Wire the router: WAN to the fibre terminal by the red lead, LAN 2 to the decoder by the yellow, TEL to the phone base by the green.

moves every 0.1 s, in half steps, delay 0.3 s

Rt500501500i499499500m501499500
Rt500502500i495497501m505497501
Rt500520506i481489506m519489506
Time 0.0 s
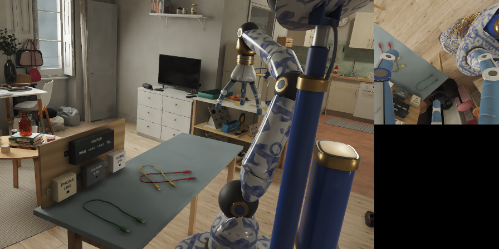C516 R555557525500600500472500404142t500418647i571541647m429541647e575528454

Rt500528507i481489505m519489505
Rt500528506i481489504m519489504
Rt500532501i481489502m519489502
Rt500535495i481489500m519489500
Rt500535491i484491499m516491499
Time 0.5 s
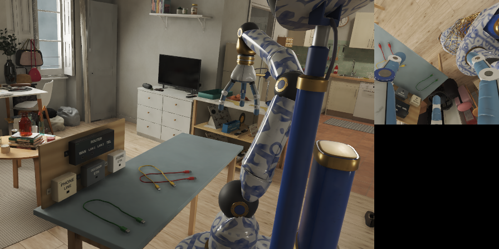C516 R555557525500600500472500404115t500435652i557533651m443533651e575528454

Rt500533487i489494498m511494498
Rt500530482i492496497m508496497
Rt500527479i494496497m506496497
Rt500523477i494497497m506497497
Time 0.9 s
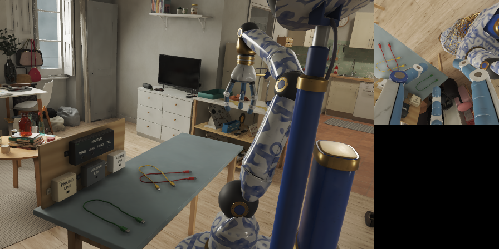C516 R555557525500600500472500404053t500477649i535520652m465520652e575528454

Rt500518480i495497497m505497497
Rt500515483
Rt500509484 B500498499
Rt500505490 B502491497
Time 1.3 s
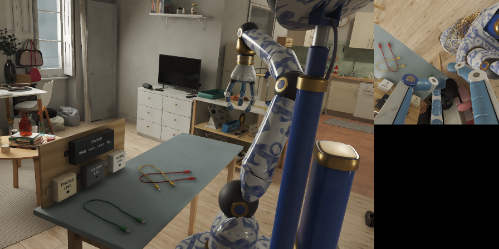C516 R555557525500600500472500404033t500513626i526515649m474515649e575528454

Rt500501495 B503482494
Rt500499496 B505473491
B506465488
Rt500500496 B507458485
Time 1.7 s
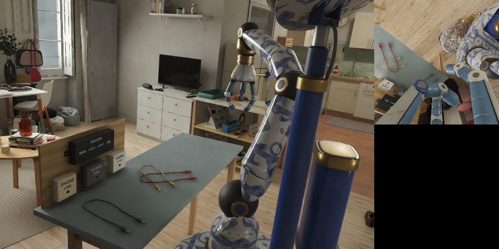C516 R556556526500600500472500404038t500528605i523513647m477513647e575528456

Rt500500497 B507452483
B508448482
B509444481
Rt500500501 B509442480
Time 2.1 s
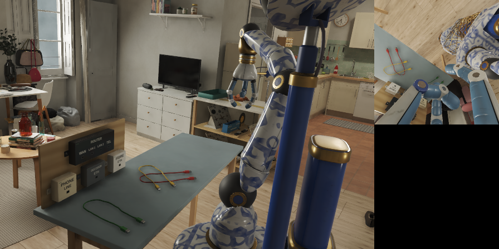C516 R560556541500600500469500405038t500527601i523513647m477513647e577528470

B509442480
B509443480
Rt500501502 B509446481
B508451483
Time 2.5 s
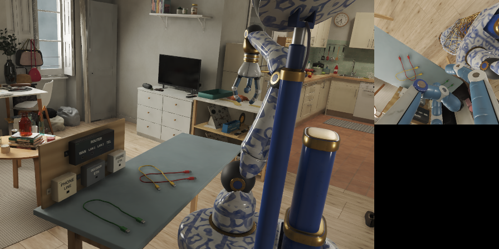C516 R568557564500600500464500407038t500527599i523513647m477513647e581528492

Rt500501502 B507457485
B506463487
B505471490
B504479493
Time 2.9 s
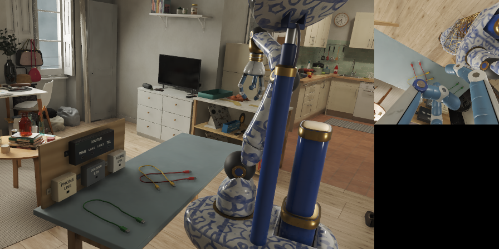C516 R577557584500600500459500409038t500528601i523513647m477513647e586528514

B502489496
hold
hold
hold
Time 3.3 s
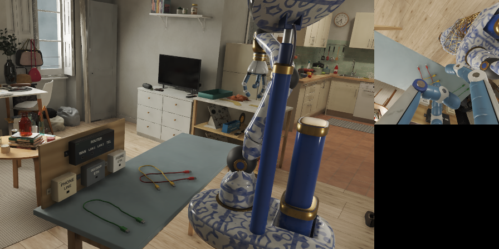C516 R584557599499600500456499410039t500529602i523513647m477513647e590528526

hold
hold
hold
R493514505498514501500
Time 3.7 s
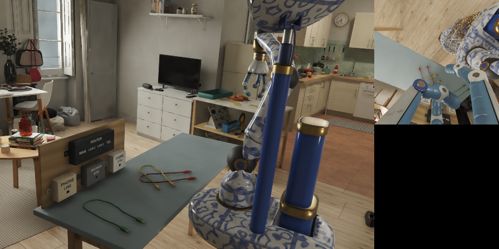C516 R584556599500600500456500410039t500529602i523513647m477513647e590528527

R485528510496530501500
R475540514497544503500
R470550516497554503500
R468556517495560504500
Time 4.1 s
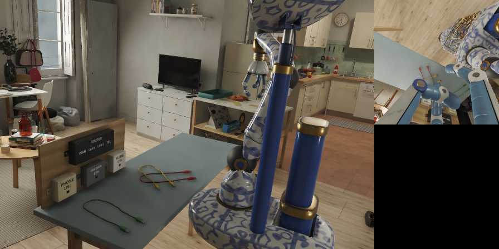C516 R584558600499600499452499412039t500529602i523513647m477513647e590528527

R467556519496564506500
R466556517498564507500
R466558517500562506500
R465558516500562506500
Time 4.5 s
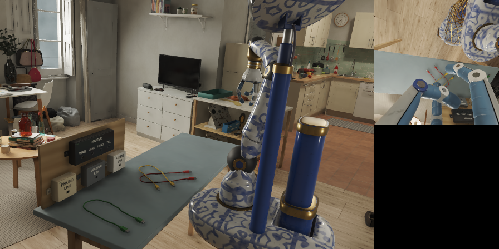C516 R578566602497600497427496431039t500529602i523513647m477513647e583526527

R463556516499562509500
R465556516501562508500
R463556516501562508500
R463558514503564507500
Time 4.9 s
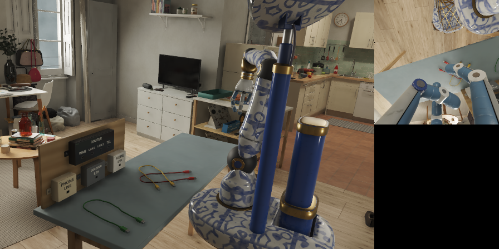C516 R570580606491600498403490477039t500529602i523513647m477513647e577525527

R461558515503564507500
R460556513505562507500
R460556513505562507500
R461556515507562506500
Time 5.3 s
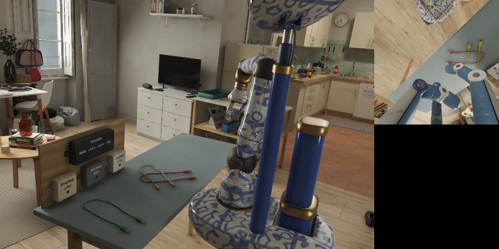C516 R562593610486599503404485523039t500529602i523513647m477513647e574524528

R459556516507562506500
R456558515507562506500
R454558515508562505500
R455556517508562503500
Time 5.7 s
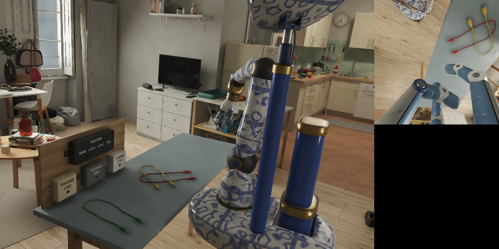C516 R554605613485598513425480563039t500529602i523513647m477513647e572524528

R455556517508562503500
R453558518510562503500
R451558519509562501500
R452556521509562501500
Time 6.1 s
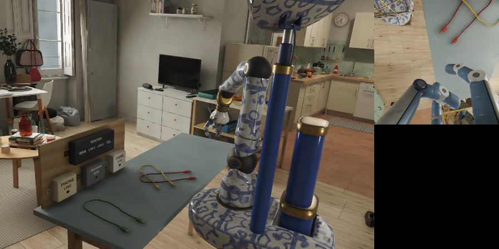C516 R545617617491597522461476589039t500529602i523513647m477513647e566523531

R452556521511562500500
R450556521510562498500
R451556523510560498500
R452558525508560499500
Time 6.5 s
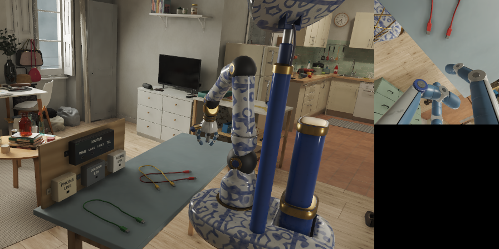C516 R536630622502596529506471596039t500529602i523513647m477513647e553525539

R454558524507562497500
R454558524507562495500
R454558524507562495500
R458556525507560497500
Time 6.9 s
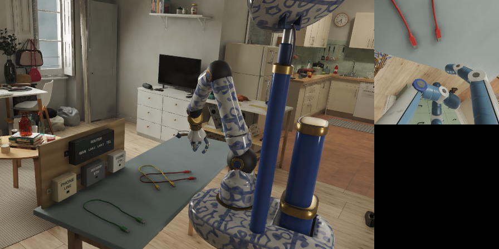C516 R528641626516594530541466584039t500529602i523513647m477513647e532532547

R460552524505554496500
R469542519503544497500
R478532515504532499500
R490516508502518499500
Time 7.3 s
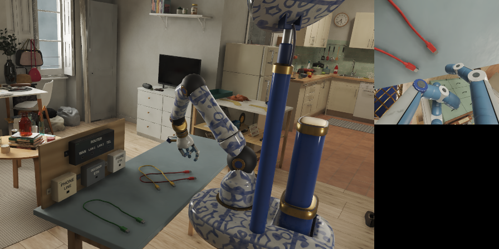C516 R518654632533592522576460551039t500529602i523513647m477513647e510548554

hold
hold
hold
R498500501
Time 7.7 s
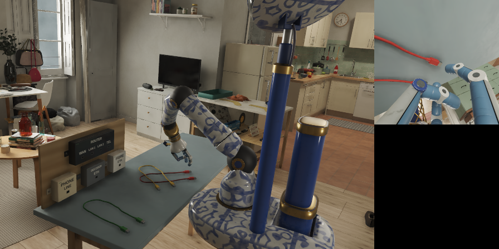C516 R513661635540591514585458530039t500529602i523513647m477513647e502560560

hold
R498508501
R499522503503504501500
R497536503503506501500
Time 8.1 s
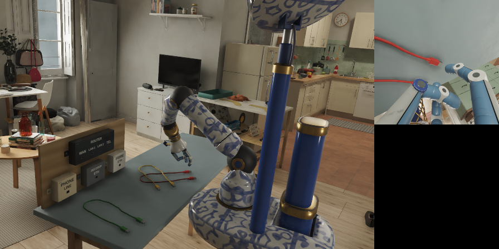C516 R513661635540591514586458530039t500529602i523513647m477513647e502560560

R498542501500506500500
R498538501
R500530500
R500520500
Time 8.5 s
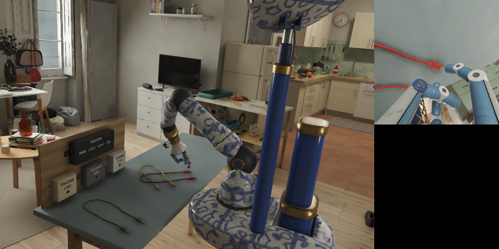C516 R512665635540591514586458528039t500529602i523513647m477513647e500563561

hold
R500502500
hold
hold
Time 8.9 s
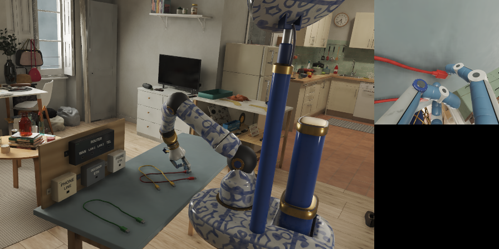C516 R512672635541591513587458527039t500529602i523513647m477513647e498567563

Ri492495501m508495501
hold
Ri491495500m509495500
Ri492495499m508495499
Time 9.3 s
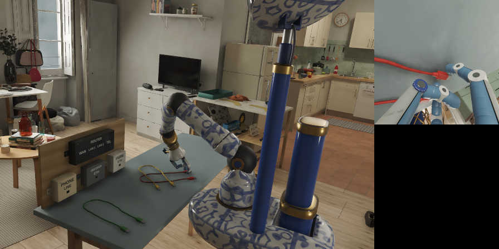C516 R512672635540591513587458527039t500529602i523513647m477513647e498567563

hold
Ri495497499m505497499
Ri492497497m508496497
R500500500i489496496m511496496
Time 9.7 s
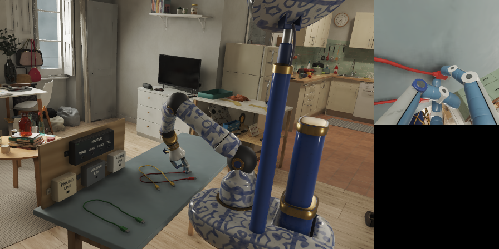C516 R512672635540591513587458527025t500529602i514508648m486508648e498567563

Ri487496494m513495494
Ri485496493m515495493
Ri483496491m517495491
Ri482497491m518496491
R501498502
R509486513500498500500
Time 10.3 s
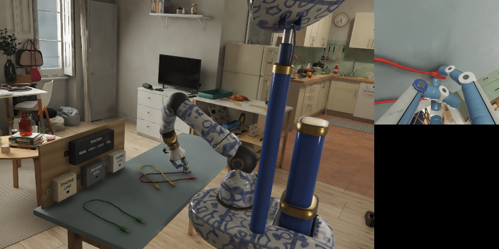C516 R512672635540591513587458527021t500529602i512505648m488506648e498567563

R520474529500494500500
R529476549500482500500
R534488566500470500500
R533498575500462500500
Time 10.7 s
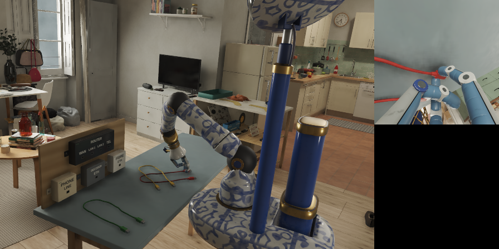C516 R513671636540591513586458527021t500529602i512505647m488505647e499566563

R529502577500460500500
R527502575500460500500
R525500576500462500500
R522500579501464502500
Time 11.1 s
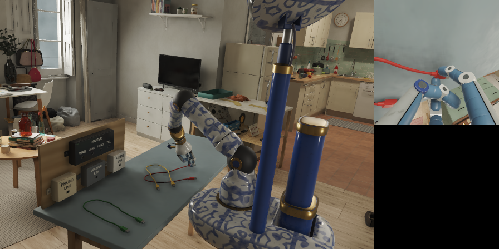C516 R520668651536591521578458546021t500529602i512505647m488505647e505565570

R518498581503466501500
R516494580503468501500
R513490579501470502500
R515484578500470500500
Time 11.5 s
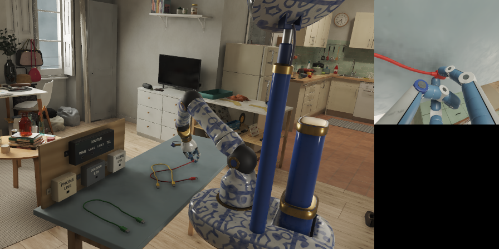C516 R525668668529591530563458565021t500529602i512505647m488505647e512567580

R516476575500472500500
R513474566501474502500
R513474555501478502500
R508482533503486501500
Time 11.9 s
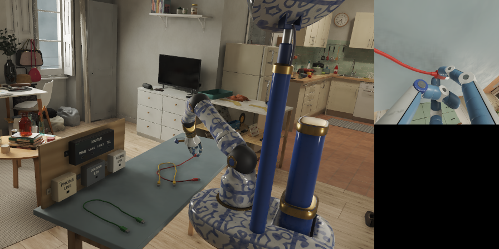C516 R528666685523591535547458577021t500529602i512505647m488505647e522571590

hold
hold
hold
hold
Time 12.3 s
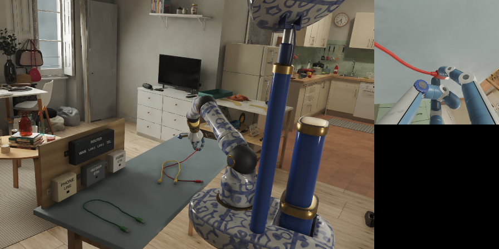C516 R530661694517591539537458583021t500529602i512505647m488505647e529574596

hold
hold
hold
hold
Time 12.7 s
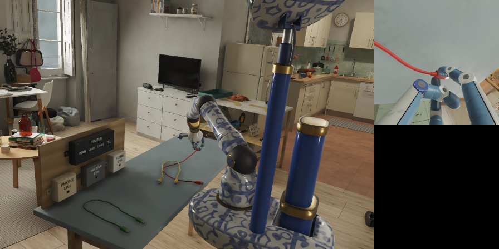C516 R530661694517590539537457583021t500529602i512505647m488505647e529573596

hold
hold
hold
hold
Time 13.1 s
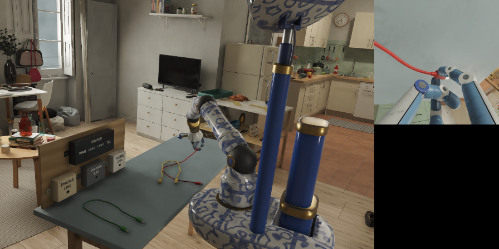C516 R530661694517590539537457582021t500529602i512505647m488505647e529573596

hold
hold
hold
R498474494500496500500
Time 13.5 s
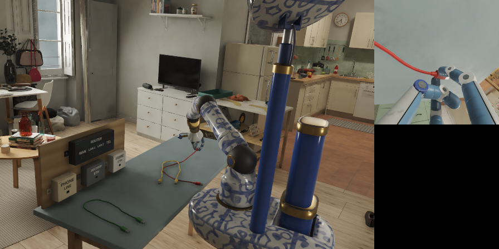C516 R530661694517590539537457582021t500529602i512505647m488505647e529573596

R498444488500492500500
R497416480500488500500
R496400478498486501500
R497390475498484501500
